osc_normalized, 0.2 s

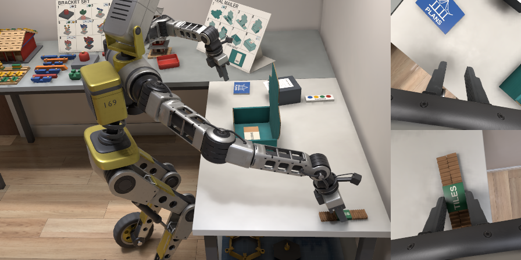R 447 -684 18, 37 -17 -91, -42 -91 0, 33. L 463 100 133, 26 0 -97, 3 -100 1, 32. Base. Camera -275 -1372 1017, 30 76 -58, 90 -42 -8

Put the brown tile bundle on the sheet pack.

[0.001, 0.001, 0.108, 0.000, 0.000, 0.000, 0.46, 0.000, 0.000, 0.000, 0.000, 0.000, 0.000, 0.42, 0.000, 0.000, 0.000]
